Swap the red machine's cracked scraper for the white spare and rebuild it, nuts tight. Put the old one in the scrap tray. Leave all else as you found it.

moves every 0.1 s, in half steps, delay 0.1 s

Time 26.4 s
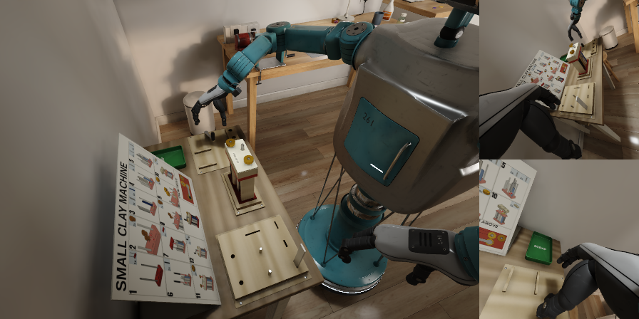C547 R471631421495599484402498519084t515497625i524596626m506597625e534585488 L556605285500600500590500456084t515503624i521404625m504404625e643573249

R524466448507556496500i500495500e436506407
R524466448506556493500t500503500i500494500m500495500e441494402
R524466448504554493500t500503500i500495500m500495500e447464403
R527466447504554493500t500504500i500495500m500495500e454412409
R525466448506556493500i500495500m500495500e464380407
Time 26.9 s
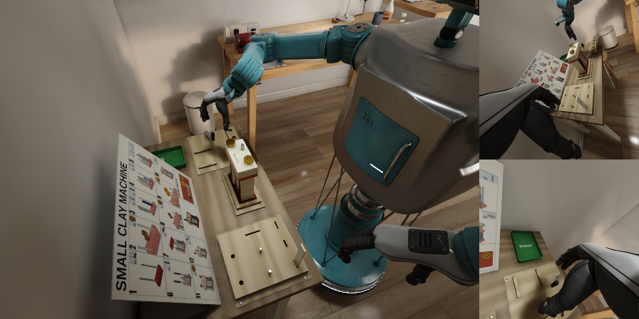C547 R477621407492599492424499565073t515502625i524590625m506591625e518584465 L556605285500600500590500456084t515503624i521404625m504404625e643573249

R524464452505558495500t500503500i500495500m500495500e480382403
R524462452503558495500t500503500i500496500m500495500e494404404
R524464450501556494500t500507500i500495500m500495500e504420404
R525472446499556494500t500504500i500496500m500495500e510438406
R525484444499556494500t500506500i500495500m500495500e513462411
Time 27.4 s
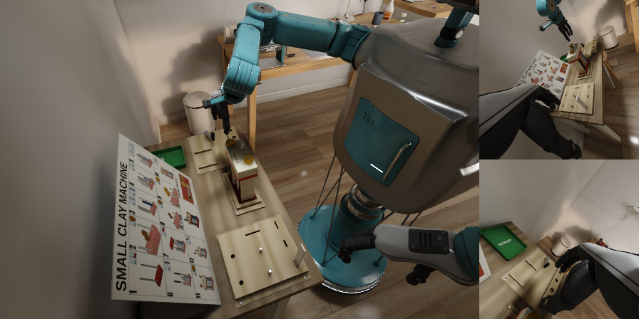C547 R484612394495600499466499594060t515507625i524583625m506583625e514556439 L556605285499600500590500456084t515503624i521404625m504404625e643573249

R524498448500554492500i500496500m500496500e513480417
R523512456499546494500i500495500m501495500e512494431
R515526471499526498500t500504500e508500457
R507528487500508498500t500504500m500498500e505500479
R503516497t500504500e502502492
